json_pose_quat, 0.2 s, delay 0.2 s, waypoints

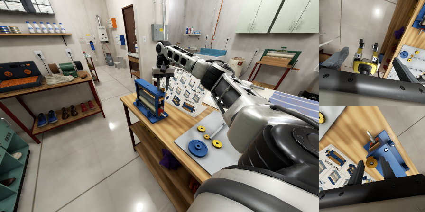R 534 -440 228, 0 1 -100, 47 88 0, 39. L 403 15 531, 0 0 -100, 0 -100 0, 110. Base. Head -40 34. Camera 108 -57 494, 63 -53 -56, -64 -77 0
{"right": {"position": [0.534, -0.440, 0.228], "rotation": [0.002, -0.243, -0.970, -0.002], "gripper": 0.039}, "left": {"position": [0.403, 0.015, 0.531], "rotation": [0.001, 1.000, 0.000, 0.001], "gripper": 0.110}, "base": [0.000, 0.000, 0.000], "head": [-0.698, 0.600]}

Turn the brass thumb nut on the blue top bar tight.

{"right": {"rotation": [0.002, -0.229, -0.973, -0.003], "gripper": 0.022}, "left": {"position": [0.403, 0.016, 0.531]}, "base": [0.001, 0.000, 0.000], "head": [-0.687, 0.600]}
